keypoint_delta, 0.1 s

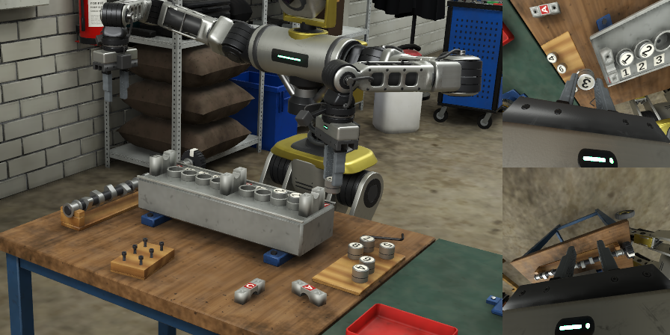R -334 511 2101, 0 100 0, 66 0 75, 40. L 188 544 1601, -1 100 -1, -32 1 95, 32. Base. Camera 738, 1 31 95, 100 -4 0

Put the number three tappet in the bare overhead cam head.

R500500500 L457495532516500499486501505 B500500500
